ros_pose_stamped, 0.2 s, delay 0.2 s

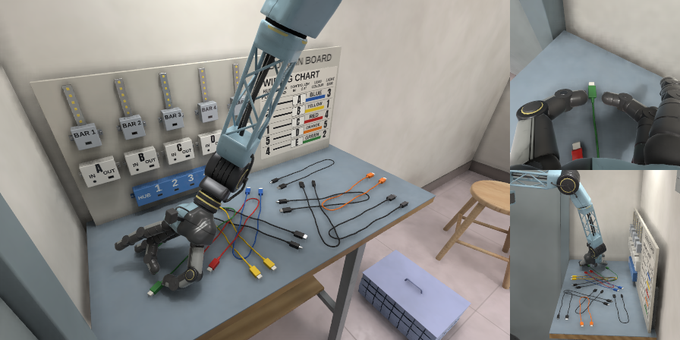R 555 508 24, -38 67 -63, 79 59 15, 22, tips 0 -24 158, 30 114 165, 0 21 160, -30 113 167. Camera 146 392 505, 83 -22 -51, -27 -96 -3
pose: {position: {x: 0.5546, y: 0.5082, z: 0.0241}, orientation: {x: -0.378, y: -0.821, z: -0.252, w: 0.346}}
gripper: {position: 0.0220}
thumb: {thumb_x: 0.0000, thumb_y: -0.0241, thumb_z: 0.1582}
index: {index_x: 0.0303, index_y: 0.1141, index_z: 0.1653}
middle: {middle_x: 0.0000, middle_y: 0.0212, middle_z: 0.1605}
ring: {ring_x: -0.0303, ring_y: 0.1131, ring_z: 0.1666}

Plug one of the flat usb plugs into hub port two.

pose: {position: {x: 0.6164, y: 0.4903, z: 0.0512}, orientation: {x: -0.461, y: -0.777, z: -0.285, w: 0.321}}
gripper: {position: 0.0247}
thumb: {thumb_x: 0.0000, thumb_y: -0.0250, thumb_z: 0.1584}
index: {index_x: 0.0303, index_y: 0.1243, index_z: 0.1577}
middle: {middle_x: 0.0000, middle_y: 0.0228, middle_z: 0.1602}
ring: {ring_x: -0.0303, ring_y: 0.1235, ring_z: 0.1581}
